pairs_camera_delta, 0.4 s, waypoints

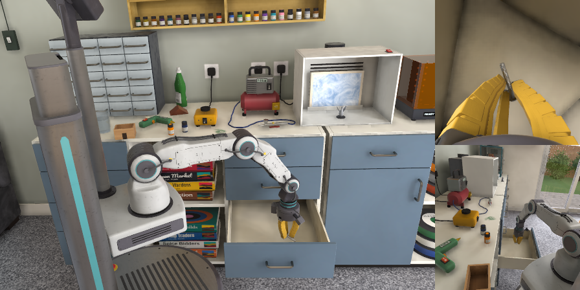R 285 368 1443, 5 92 40, -80 28 -53, 12. Camera 987, -5 -92 -40

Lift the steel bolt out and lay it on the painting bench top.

position x=-23 y=-140 z=-53 rotation rx=-0.6 ry=-7.0 rz=-2.4 grip=-8
